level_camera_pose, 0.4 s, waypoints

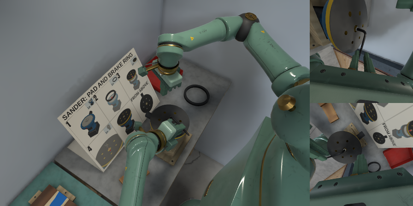R 71 674 546, 0 100 0, -54 0 84, 0. L 128 723 418, 65 48 59, 40 -87 28, 15. Base. Camera 1810, 5 81 59, 100 -6 0
R518669386500600500446500584000 L532681355565548559540413528015 B500500500

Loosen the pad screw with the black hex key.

R518669386500600500446500584001 L535683357567548557540413527015
